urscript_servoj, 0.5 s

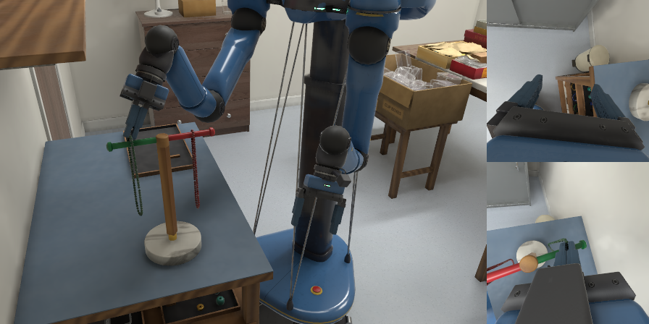R joints -16 55 91 -3 -105 -43, 727 -37 350, 63 14 -77, 68 -57 46, 5. L joints 13 -5 137 0 -101 -150, 450 297 85, 49 10 -87, 61 -75 25, 94. Torso joints 617. Base. Camera 1244 710 777, -67 -55 -50, -63 78 0
servoj([-0.2835, 0.9521, 1.5856, -0.0462, -1.8389, -0.7478]) # right
rq_move(243) # right
servoj([0.2188, -0.0895, 2.3846, 0.0057, -1.7714, -2.6166]) # left
rq_move(1) # left
set_torso([0.617])
set_base([0.000, 0.000, 0.0000])

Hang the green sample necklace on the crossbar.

servoj([-0.2841, 0.9543, 1.5818, -0.0469, -1.8375, -0.7475]) # right
rq_move(213) # right
servoj([0.2196, -0.0887, 2.3831, 0.0063, -1.7712, -2.6170]) # left
